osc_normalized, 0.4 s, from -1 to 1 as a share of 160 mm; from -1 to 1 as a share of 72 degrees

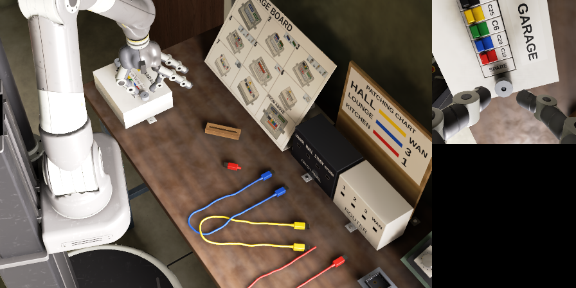R 257 379 117, 0 0 -100, 100 3 0, 29, tips 0 -28 176, 30 124 157, 0 25 178, -30 124 157. Camera 188 -936 1521, 13 60 -79, 98 -20 0

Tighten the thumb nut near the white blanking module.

[0.000, 0.002, 0.037, 0.000, 0.000, 0.000, 0.49, 0.000, -0.059, 0.005, 0.000, 0.000, 0.000, 0.000, 0.055, 0.000, 0.000, 0.000, 0.000]
